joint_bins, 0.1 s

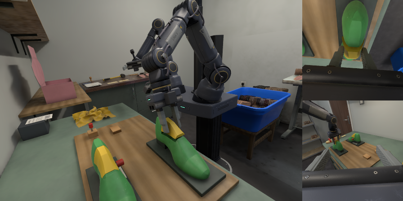R joints 4 -2 -29 135 77 72 44, 369 -176 286, 58 81 -7, 81 -58 -10, 110. L joints -31 42 -54 91 -6 52 82, 502 341 119, 1 32 -95, -100 1 0, 40. Torso joints 495. Base. Camera 771 671 356, -49 -81 -31, -84 54 -9

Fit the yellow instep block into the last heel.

128 128 128 128 128 128 128 255 129 129 128 129 128 127 128 64 128 128 128 128
